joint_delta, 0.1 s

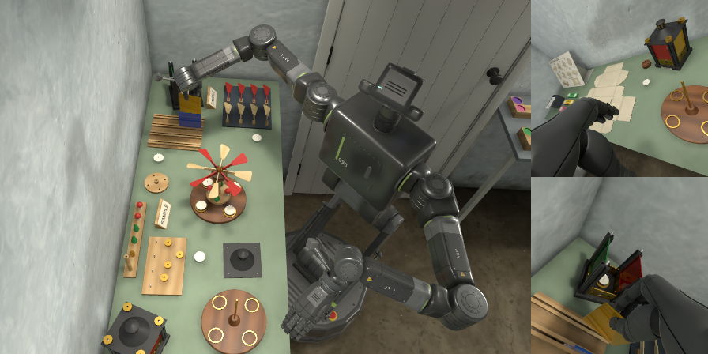R joints 90 103 -107 88 59 -93 124, 170 -728 152, 0 0 -100, -71 -70 0, 0, tips 16 41 124, 21 55 125, 4 53 125, -12 51 121, -27 50 109. L joints 86 53 -78 116 59 -81 62, 484 203 286, 0 0 -100, -100 0 0, 96, tips 15 12 123, 21 -106 124, 4 -106 125, -13 -107 122, -28 -104 102. Torso joints 361. Base. Camera 939 374 1521, -45 -37 -81, -74 67 10

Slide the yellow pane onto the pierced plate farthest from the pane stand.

R536526566503469429419500t500514495i499491496m500496498r500498499l500500500 L499500499500499501500500 T501 B500500500
